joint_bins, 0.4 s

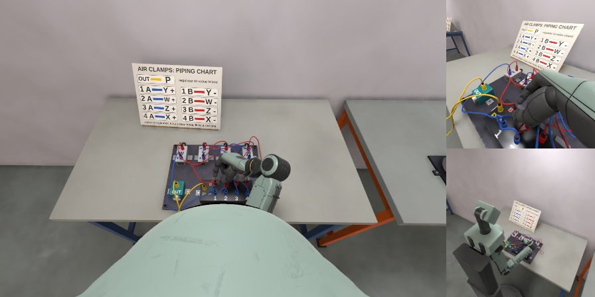R joints 27 -1 120 50 -106 -19, 445 21 97, -22 49 -85, 92 40 0, 6, tips 19 38 149, 21 74 150, 8 52 89, -14 48 80. Torso joints 703. Base. Head 0 56. Camera 101 0 811, 56 0 -83, 0 -100 0

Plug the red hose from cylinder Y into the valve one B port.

126 122 122 125 137 120 14 128 128 128 128 128 128 128 128 128 128 128 128 128 128 128 128 128 128
